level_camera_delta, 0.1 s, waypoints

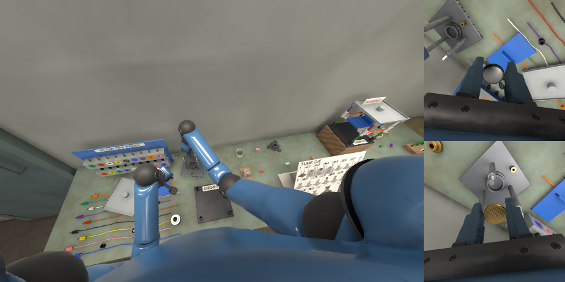R -119 712 434, -2 100 1, -55 0 -84, 35. L -217 660 251, 0 96 28, -72 20 -66, 34. Base. Camera 902, 0 81 59, 100 0 0

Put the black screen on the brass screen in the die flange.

R498527498501501500489 L501500500500499500489 B500500500
